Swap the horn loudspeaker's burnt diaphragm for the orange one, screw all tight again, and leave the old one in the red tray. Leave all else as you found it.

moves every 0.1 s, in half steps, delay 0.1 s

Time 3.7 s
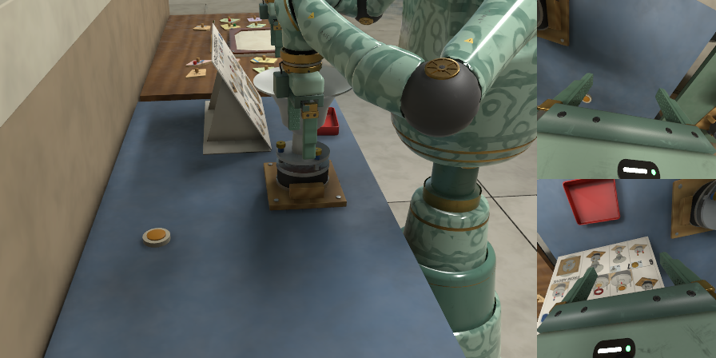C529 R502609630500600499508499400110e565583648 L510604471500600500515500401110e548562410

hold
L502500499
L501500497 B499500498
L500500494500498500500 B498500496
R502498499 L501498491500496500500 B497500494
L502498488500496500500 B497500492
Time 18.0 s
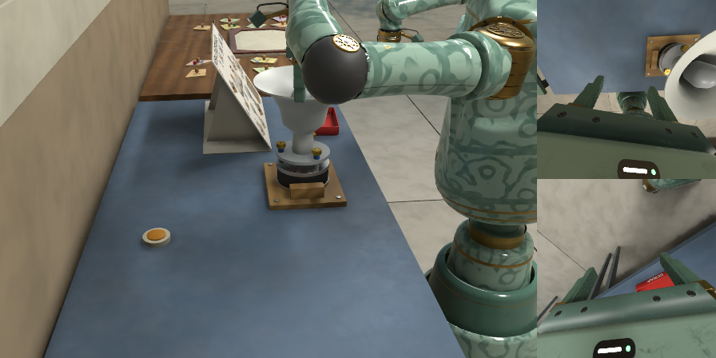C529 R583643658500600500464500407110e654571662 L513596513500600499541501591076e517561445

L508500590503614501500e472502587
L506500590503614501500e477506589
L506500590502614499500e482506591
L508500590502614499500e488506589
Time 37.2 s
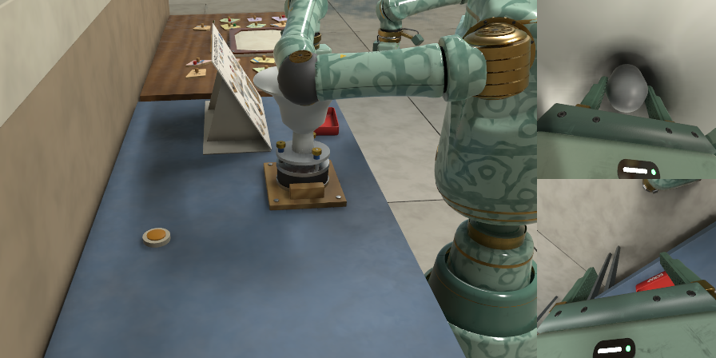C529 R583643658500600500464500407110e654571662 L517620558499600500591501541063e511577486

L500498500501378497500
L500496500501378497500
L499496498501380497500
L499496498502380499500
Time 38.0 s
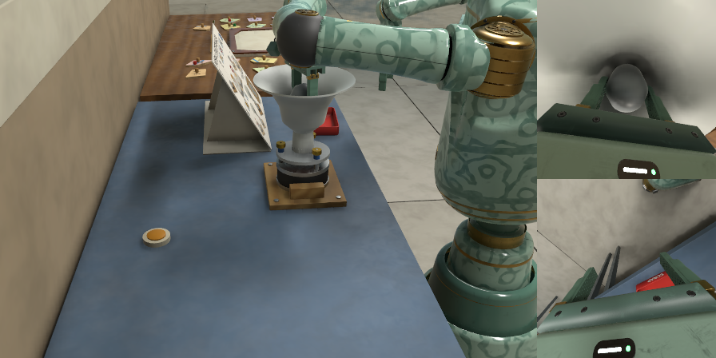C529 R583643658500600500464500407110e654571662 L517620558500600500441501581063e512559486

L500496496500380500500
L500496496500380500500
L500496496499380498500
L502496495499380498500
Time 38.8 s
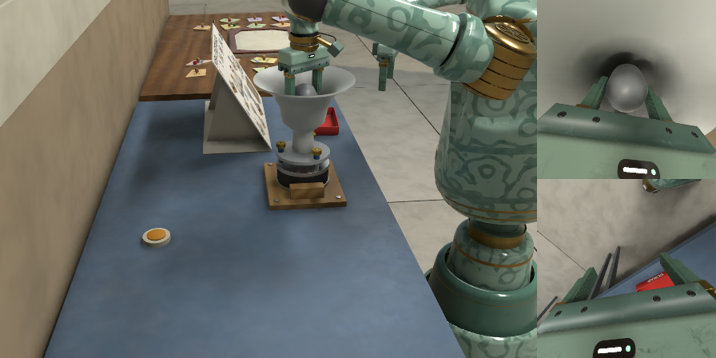C529 R583643658500600500464500407110e654571662 L516620558499600500433500426063e517541489

L505496496501380497500
L505496496501380497500e514476507
L506496498501380497500e507488501
L506494498501380497500
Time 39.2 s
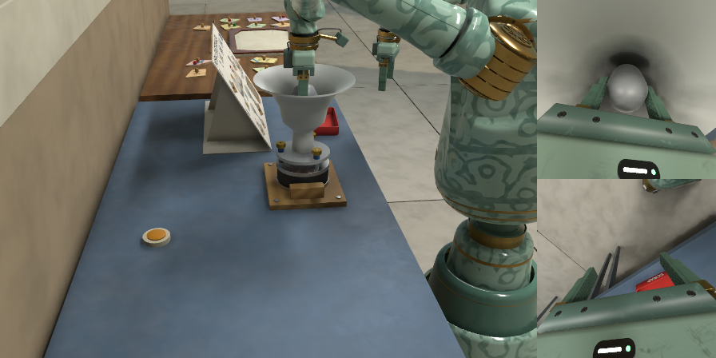C529 R583643658500600500464500407110e654572662 L516620558500600500515500401063e521535491

L506490498501380497500
L506486498499382498500
L504484499499408498500
L502490499500452500500
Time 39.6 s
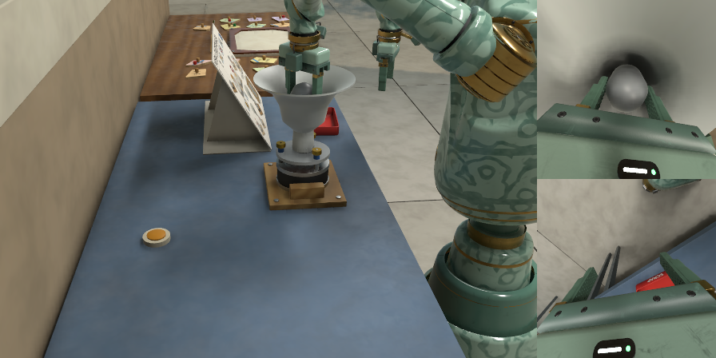C529 R583643658500600500464500407110e654571662 L516619557500600500585500447063e527527494

L502494499
L502494499
hold
L502486499500510500500
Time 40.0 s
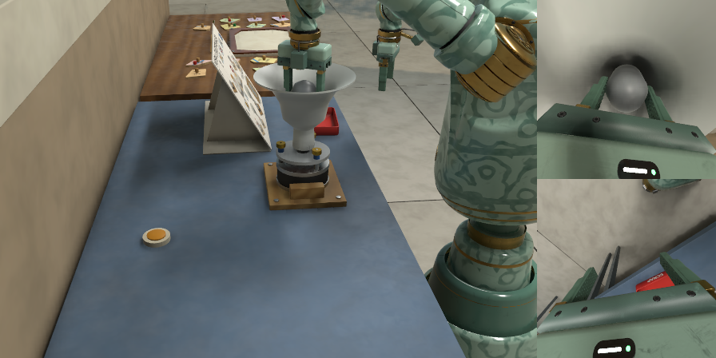C529 R583643658500600500464500407110e654571662 L516618557500600501591500458063e527526495

L502472499500528500500
L502454499500544500500
L502442499500554500500
L491442471500560500500
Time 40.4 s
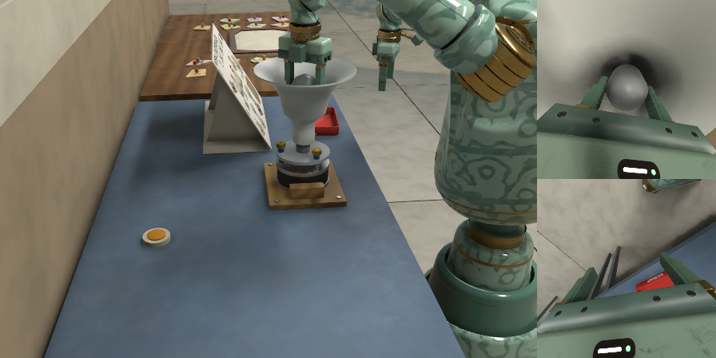C529 R583643658500600500464500407110e654571662 L517612557500600500579500438063e527526491

L473458422500564500500
L460478384501564502500
L458492373500562500500
L460498374500562500500
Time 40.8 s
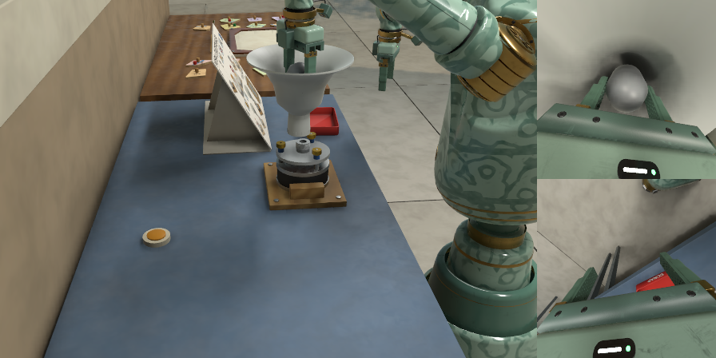C529 R583643658500600500464500407110e654571662 L511604541500600501543501410063e523529468

L460498378500562500500
L460498378498562501500
L460500378498560501500
L462500377498560501500
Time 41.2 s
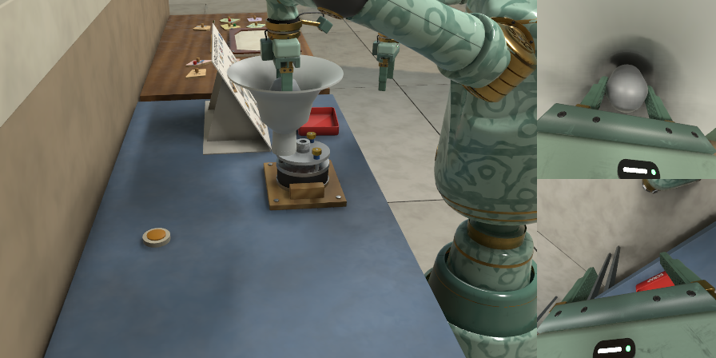C529 R583643658500600500464500407110e654571662 L502604516500600501499501400063e524539444

L462500377500560500500e535544404
L460500378501560502500
L461500380499560503500
L461500380498562501500
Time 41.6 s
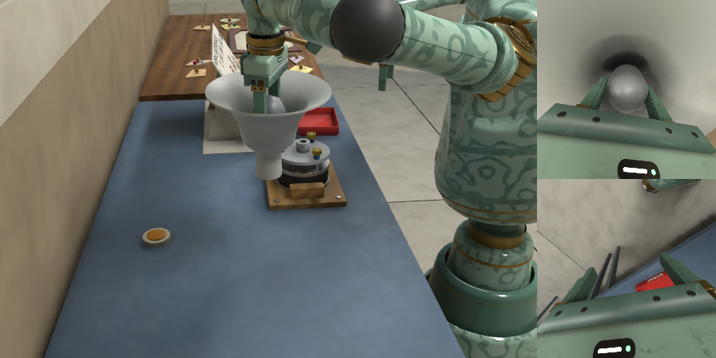C529 R583643658500600500464500407110e654571662 L494604491500600501456501410063e532549425

L460498378498562501500
L460498378499560503500
L460500378499560503500
L461498380498560501500
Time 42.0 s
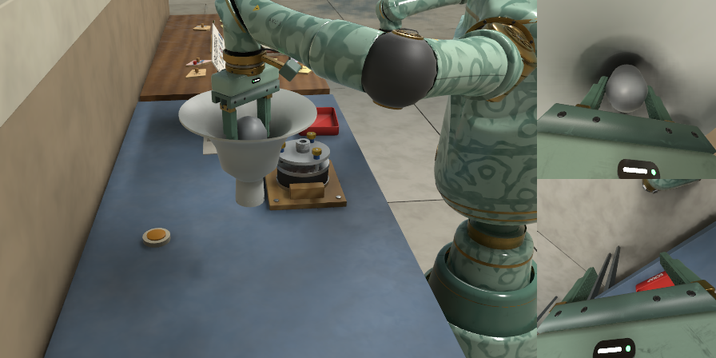C529 R583643658500600500464500407110e654571662 L485604466500600501422500438063e539558415

L461498380498560501500
L463512386499564503500
L467538397499570503500
L474568420499574503500
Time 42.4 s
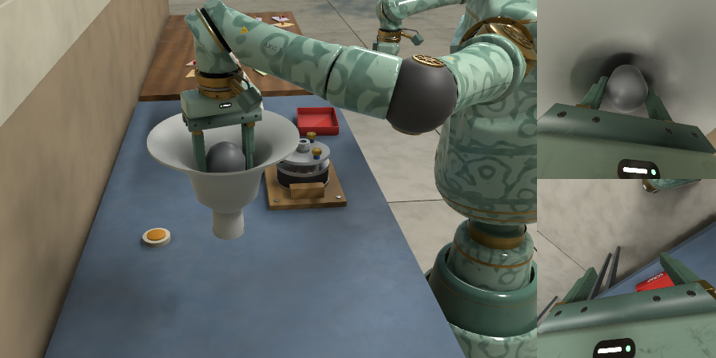C529 R583643658500600500464500407110e654571662 L477606442500600500402500479063e543563411

L480596445498574501500
L489612466498570501500
L494614481499566503500
L498596490499552503500e494514502
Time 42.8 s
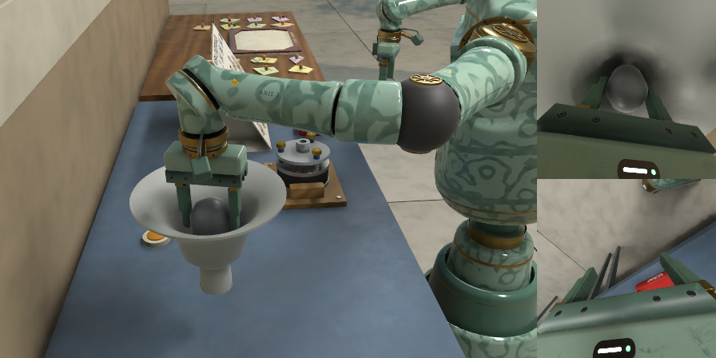C529 R583643658500600500464500407110e654571662 L473627431501600500405501531063e543569411

L499568498501534502500e493506505
L498544501500518500500
L501532502
L503524501
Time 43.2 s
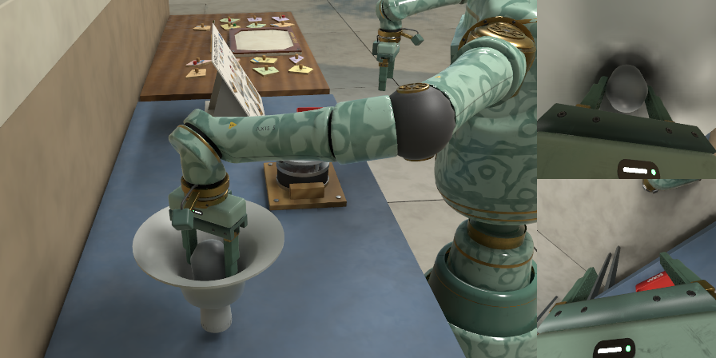C529 R583643658500600500464500407110e654571662 L473641430501600500415501552063e541570412

L503520501
L502514499
L500504500
hold
